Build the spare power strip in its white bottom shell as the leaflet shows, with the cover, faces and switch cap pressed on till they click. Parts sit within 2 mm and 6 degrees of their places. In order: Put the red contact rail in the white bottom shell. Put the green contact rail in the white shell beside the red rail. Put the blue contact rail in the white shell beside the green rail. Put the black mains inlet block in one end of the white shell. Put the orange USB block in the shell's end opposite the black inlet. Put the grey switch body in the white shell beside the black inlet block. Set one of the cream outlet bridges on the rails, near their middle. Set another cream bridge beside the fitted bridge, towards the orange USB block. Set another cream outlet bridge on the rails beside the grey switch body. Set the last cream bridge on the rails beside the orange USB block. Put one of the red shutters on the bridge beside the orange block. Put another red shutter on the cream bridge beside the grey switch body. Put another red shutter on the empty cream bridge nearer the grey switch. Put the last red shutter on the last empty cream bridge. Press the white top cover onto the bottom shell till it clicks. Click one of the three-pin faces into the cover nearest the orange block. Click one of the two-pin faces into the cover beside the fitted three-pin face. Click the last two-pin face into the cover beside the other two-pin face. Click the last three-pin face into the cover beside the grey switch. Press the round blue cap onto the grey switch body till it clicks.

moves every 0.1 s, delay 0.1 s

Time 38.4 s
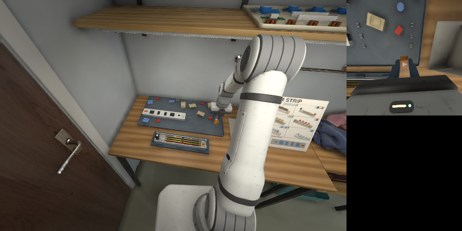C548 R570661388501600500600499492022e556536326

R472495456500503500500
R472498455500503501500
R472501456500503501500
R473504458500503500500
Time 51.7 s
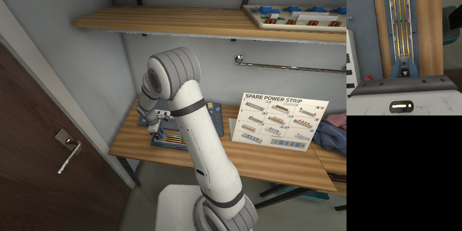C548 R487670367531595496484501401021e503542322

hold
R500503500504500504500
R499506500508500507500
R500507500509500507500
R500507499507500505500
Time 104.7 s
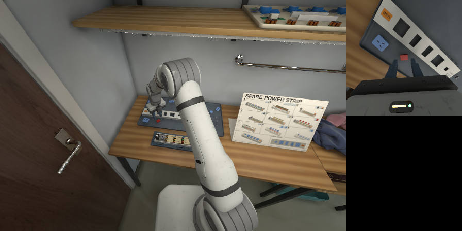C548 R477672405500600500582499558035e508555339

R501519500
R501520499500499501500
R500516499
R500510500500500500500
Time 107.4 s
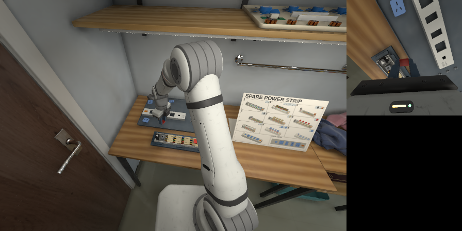C548 R488662385499600500552500585024e515539325

R519500464499480499500
R519501465500480499500
R516506470500483500500
R513511476500487500500
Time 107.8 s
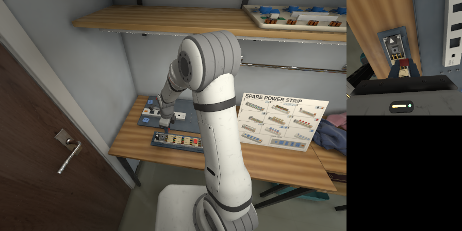C548 R496663370500600500526500597024e520533317

R508516485499492500500
R504516493499496500500
R502510498
hold
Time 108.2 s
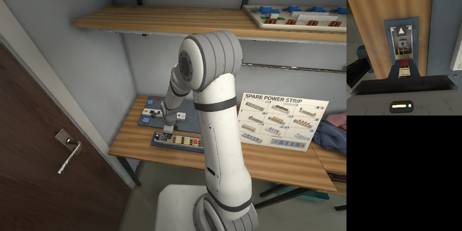C548 R499669365500600499516501599024e520533318

R500500499501500500500
hold
hold
R500503501504500503500
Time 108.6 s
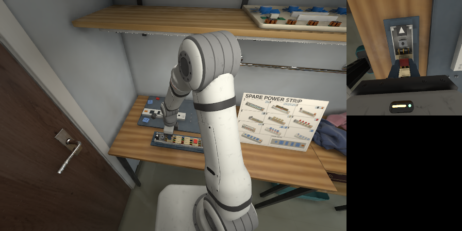C548 R499669365500600500516500599024e520533318

R499506502508500505500
R500506501508500506500
R500505500507500505500
R502503498
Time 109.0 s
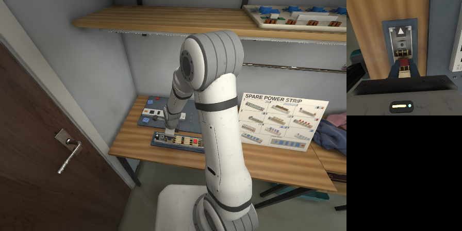C548 R499672365492599510516491598024e521532317

R502501497
R501501498497500498500
R500502499494500496500
R500502501492500494500
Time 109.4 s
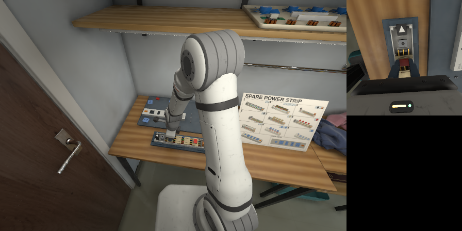C548 R499672364494600507516494599024e521533318

R500502501492500494500
R500502501495500496500
hold
hold
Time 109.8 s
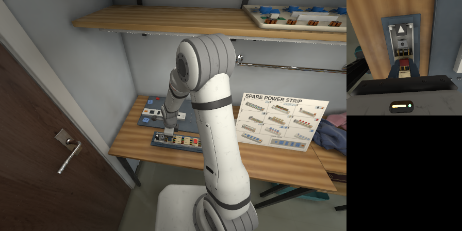C548 R499673365500600500516500599024e519535320

R500500500500500500510
R500500500500500500507
hold
hold
R500499500
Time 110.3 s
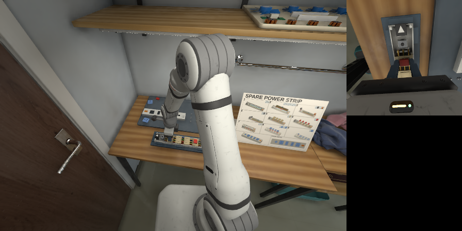C548 R499673365500600500516500599032e519535320

R500493500
R501485501500501500500
R505479507500504501500
R510478515500508501504
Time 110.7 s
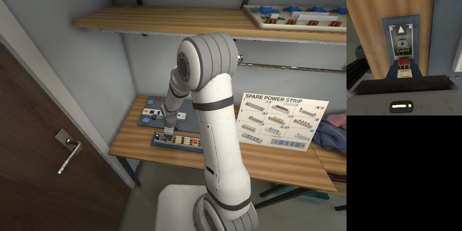C548 R499670365500600500516500599031e520533319

R517484524500512502500
R522492530501516503500
R525498534501518503500
R526499536501519502500
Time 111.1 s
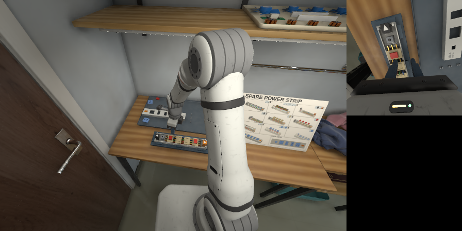C548 R506664374497600501532500595035e525532319

R526500537501519502500
R527500537502519502500
R527500537503519502500
R526499536503519502500
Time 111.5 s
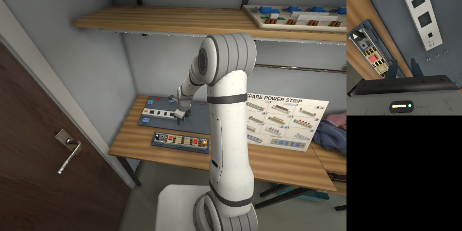C548 R518663391494600504559500581035e533537327

R526500536502519502500
R527500537502519502500
R527500537503519502500
R527499537503519502500
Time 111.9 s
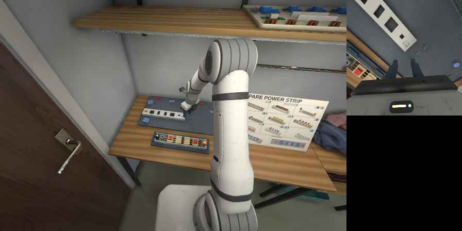C548 R527663404493599508577500564035e537540332

R527499537503519501500
R527500537503519501500
R527500537504519501500
R528500536504519501500
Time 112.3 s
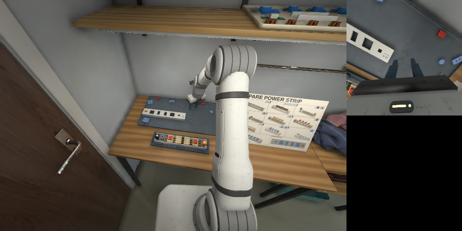C548 R539663419493599514591500541035e542546339

R528500536503519500500
R528500537503519500500
R527500537504519500500
R527502534504518500500
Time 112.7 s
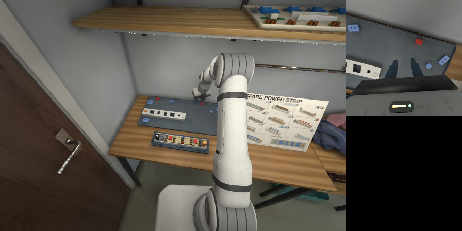C548 R550663435497598519599500515035e547554346

R522508529503515500500
R518515523502512500500
R510518514501507500500
R504516506501503499500
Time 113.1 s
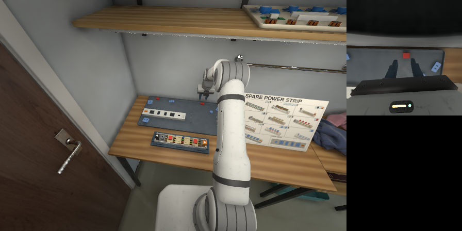C548 R560668448502597523600500491035e551566354

R501509501
hold
R500500500
hold
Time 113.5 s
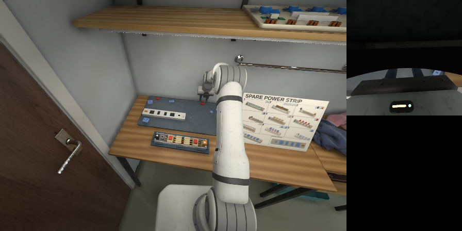C548 R561671449503597524599499490035e551567354

R499501500
R500506500
R500512500
R500518500500501501500
R500519500
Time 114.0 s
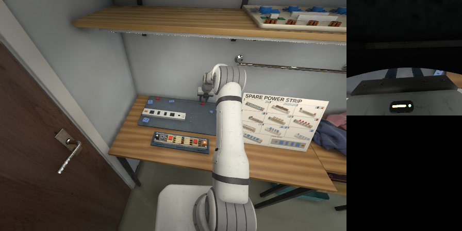C548 R561674449503597524599499490035e551569355

R500516499501500500500
R500510500
hold
hold
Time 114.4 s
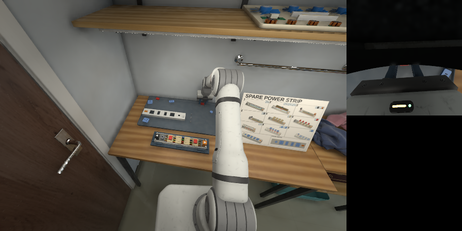C548 R561680449503597525599500489035e551572357

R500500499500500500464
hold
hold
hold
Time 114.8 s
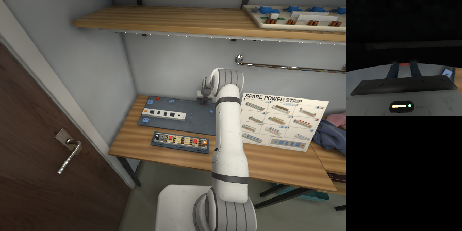C548 R561681449503597525599500489026e551572357

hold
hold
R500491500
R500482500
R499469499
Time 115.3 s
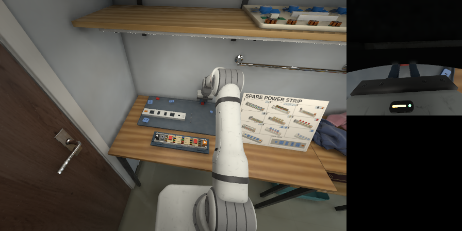C548 R561679448503597525599500489024e551571357

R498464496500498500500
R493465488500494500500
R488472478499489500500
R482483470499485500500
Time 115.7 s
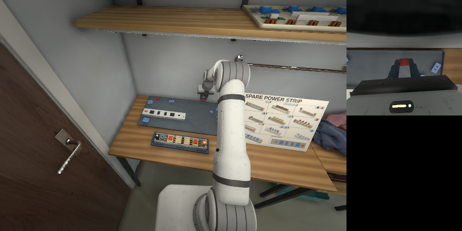C548 R559665445501597525600500495026e550563352

R478492464500482500500
R477498461500480500500
R477499461500480500500
R477500461499480500500
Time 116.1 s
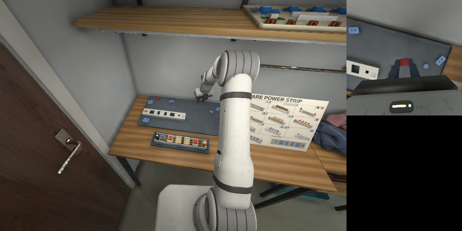C548 R549662429494597524597500525024e547548341

R476500460499479500500
R477499460499479501500
R477499460500480501500
R477500460500480500500
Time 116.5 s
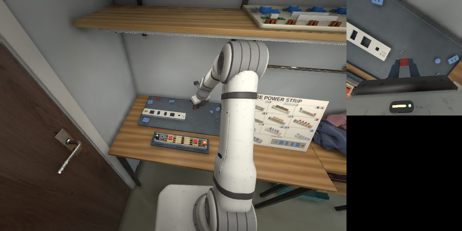C548 R540662414488597521587500549024e545542335

R476500460500480500500
R477500460499480500500
R477500460499480501500
R477500460500480501500
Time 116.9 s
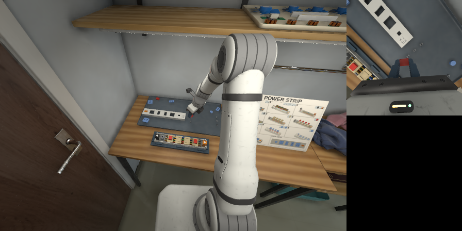C548 R531662398483597517570500572024e542536327

R478499460500480500500
R478499460500479500500
R477500460499479500500
R477500460499480500500
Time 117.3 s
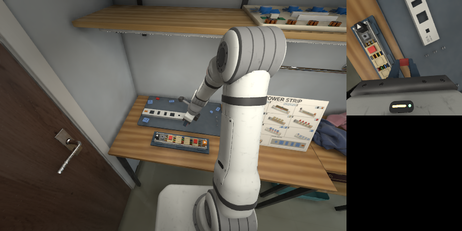C548 R521662381478597512546500589024e539531319

R478501461500481500500
R482506465500483501500
R485512472499486501500
R491516483499491500500
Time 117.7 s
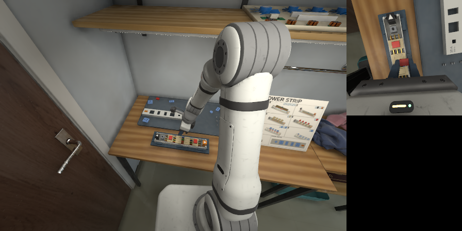C548 R513663366476597506522500598024e535528314

R495516492
R499510498500499500500
hold
hold
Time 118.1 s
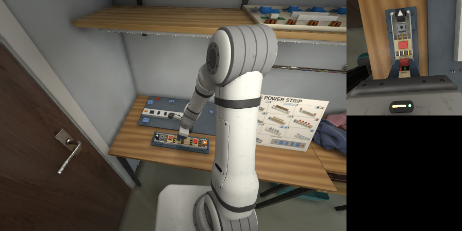C548 R511669363475597503516501599024e533530317

hold
R499503501504500503500
R498505501508500506500
R499506500509500507500
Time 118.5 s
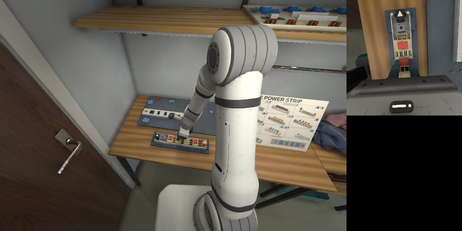C548 R511670363473596507516498599024e534530317

R501505500508500505500
R502503499505500503500
R503502497501500501500
R502501498497500498500
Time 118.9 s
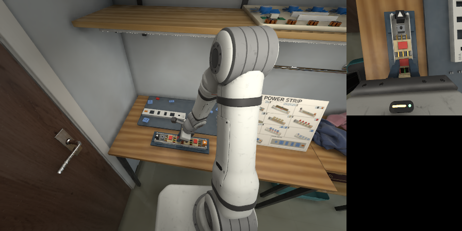C548 R511671363467593515516490598024e535531319

R500502500493500495500
R499502501492500494500
R499503501492500494500
R500502501495500496500
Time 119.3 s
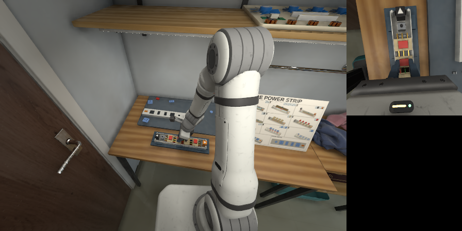C548 R511672362473596507516497599024e534531319

hold
hold
hold
R500500500500500500510
R500500500500500500507
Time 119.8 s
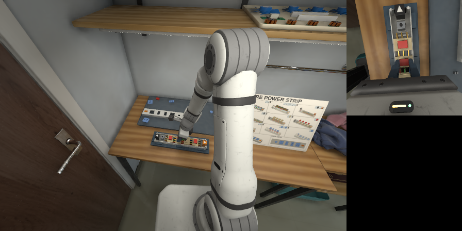C548 R511672363475597504516500599024e533532320

hold
hold
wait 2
R500496500
R499488500
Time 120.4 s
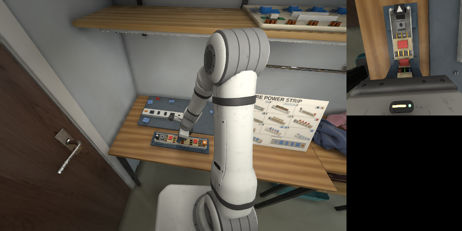C548 R511672363475597504516500599031e533532320

R498481505500502501500
R495478511500506501500
R491482521500511501504
R487490528501515502500
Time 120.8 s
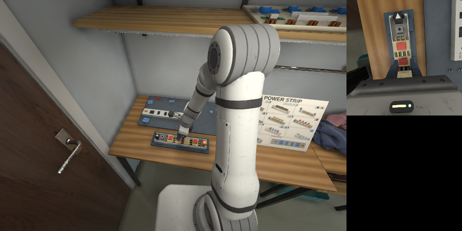C548 R510666365475597505519500598031e534529316

R485496534501518502500
R485499537501519502500
R484500538501519502500
R484500538502520503500
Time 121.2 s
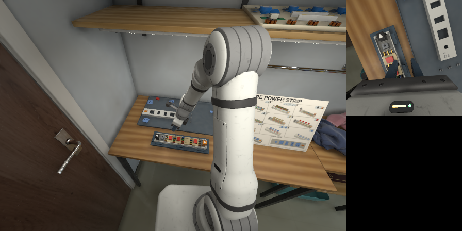C548 R505663378475596512542500591035e531531318

R485499539502520503500
R485499538502520502500
R484499538502520502500
R484499538502520502500
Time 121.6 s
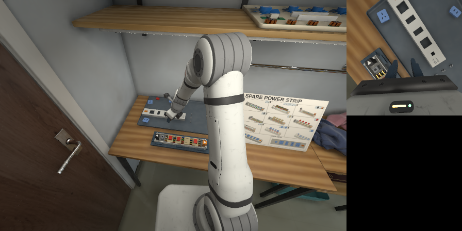C548 R498663394476595521566500575035e527535324

R485499538502520502500
R485500538503520501500
R486500538503520501500
R485499538503520501500
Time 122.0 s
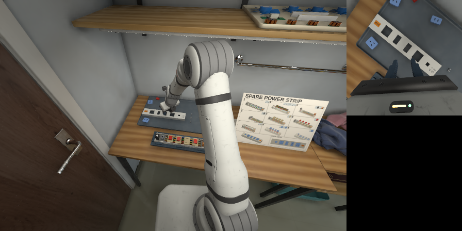C548 R492663410481594530584500554035e522541330

R486499538503520501500
R486499538503520501500
R486499538503520501500
R486499537503520501500
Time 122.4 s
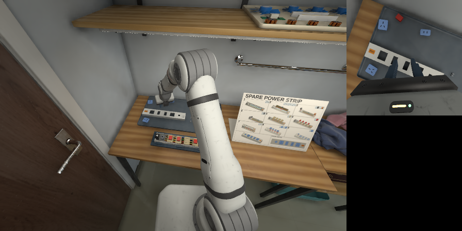C548 R485663427491592538597499524035e515551338

R486500537503520501500
R486500537503520500500
R487499537503521500500
R486499536503520500500
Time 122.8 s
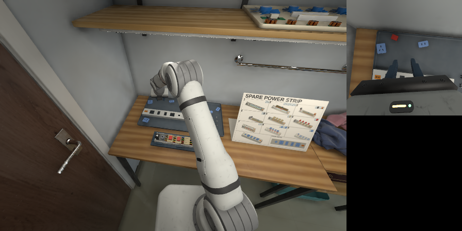C548 R480663441501591542600499500035e510560344

R486500536503520500500
R487501536503519499500
R488505532503517499500
R490511526503514499500
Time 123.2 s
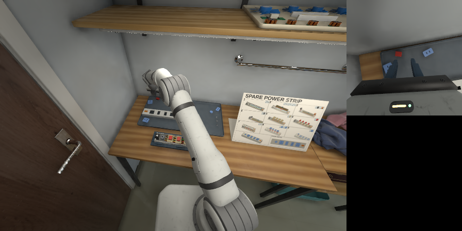C548 R474663458515589543595499468035e502584353

R493516518502510500500
R497518510501505500500
R499513504
R500505501501500500500
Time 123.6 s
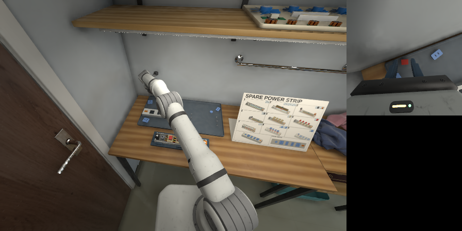C548 R472670464521588542590499456035e499600356

hold
R500499500
hold
R500503499
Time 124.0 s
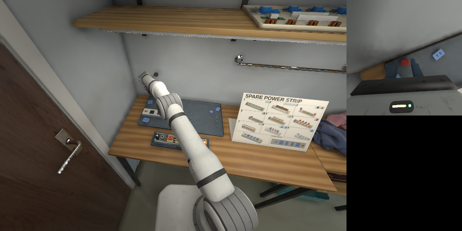C548 R471670464521588543590500457035e499600357

R500509499
R501515499
R501520500
R501518500
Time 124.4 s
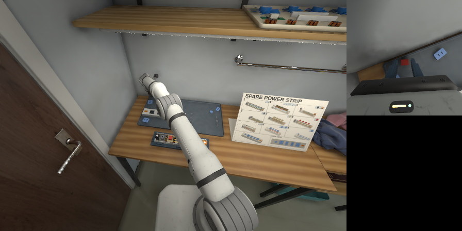C548 R472674464521588543590500457035e499601357

R500513500
R499507500
hold
hold
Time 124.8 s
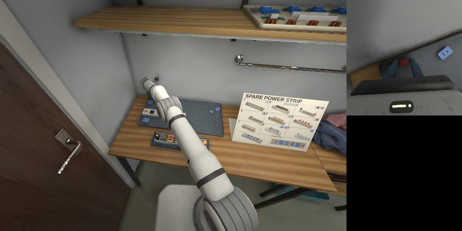C548 R472679464521588543590500457035e499605357

R500499500500500500464
hold
hold
hold
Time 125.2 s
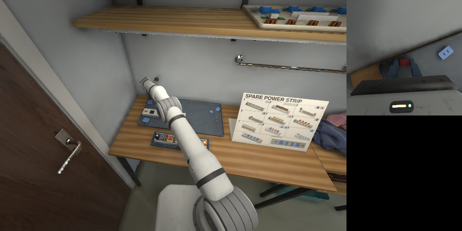C548 R472680464521588543590500457027e499605357

hold
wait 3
R500492500
R500483499
R501471498
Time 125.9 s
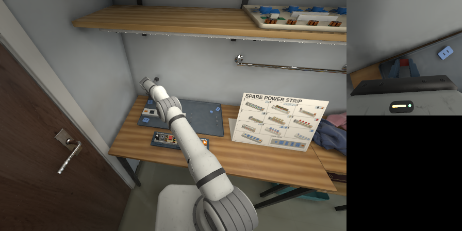C548 R472679464521588543590500457024e499605357

R502464495500501500500
R508464486500506500500
R515471473499510500500
R522481459499514500500
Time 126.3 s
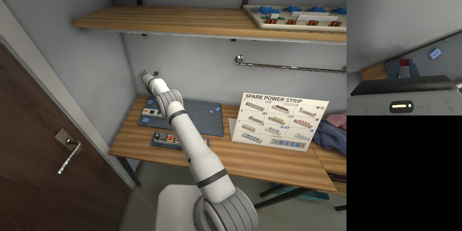C548 R473666461522588543589500454024e500592355

R526490451500517500500
R527497447500519499500
R527499446499520499500
R528500446499520500500
